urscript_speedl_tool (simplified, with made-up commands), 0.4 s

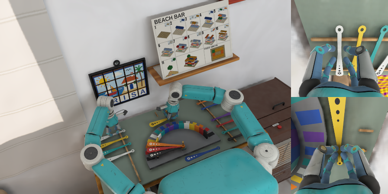R 30 1027 1018, -18 98 9, 32 -3 95, 12, tips 0 -12 122, 12 0 122, 0 13 123, -14 0 123. L -289 1013 924, 0 100 0, 92 0 -40, 32, tips 0 23 124, 23 0 123, 0 -22 123, -23 0 123. Base. Camera 1061, -7 64 76, 99 11 0

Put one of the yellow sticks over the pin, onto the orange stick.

right: speedl(in_tool([0.009, -0.005, -0.035, -0.20, 0.38, 0.12]), a=5)
right: rq_move(255)
right: set_thumb([0.000, 0.000, 0.000])
right: set_index([0.000, 0.000, 0.000])
right: set_middle([0.000, 0.000, 0.000])
right: set_ring([0.000, 0.000, 0.000])
left: speedl(in_tool([0.001, -0.001, 0.000, 0.00, 0.00, 0.00]), a=5)
left: rq_move(191)
left: set_thumb([0.000, 0.000, 0.000])
left: set_index([0.000, 0.000, 0.000])
left: set_middle([0.000, 0.000, 0.000])
left: set_ring([0.000, 0.000, 0.000])
set_base([0.000, 0.000, 0.000])
